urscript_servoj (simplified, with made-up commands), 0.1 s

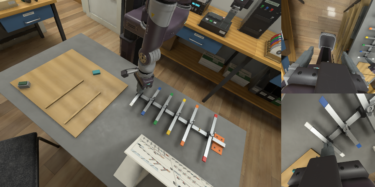R joints 64 25 37 117 -49 0 -74, 175 -427 58, 0 -1 -100, 86 -52 1, 2. L joints -29 13 -5 117 0 55 29, 349 26 322, 0 0 -100, 0 -100 0, 94. Torso joints 800. Base. Camera 323 -799 593, -20 54 -81, 82 55 16
right: servoj([1.1174, 0.4350, 0.6418, 2.0496, -0.8566, 0.0053, -1.2874])
right: rq_move(248)
left: servoj([-0.5128, 0.2182, -0.0895, 2.0493, -0.0011, 0.9631, 0.5138])
left: rq_move(0)
set_torso([0.800])
set_base([0.000, 0.000, 0.0000])

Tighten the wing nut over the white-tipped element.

right: servoj([1.1161, 0.4508, 0.6580, 2.0240, -0.6191, 0.0014, -1.0437])
right: rq_move(254)
left: servoj([-0.5150, 0.2226, -0.0905, 2.0434, -0.0017, 0.9668, 0.5161])
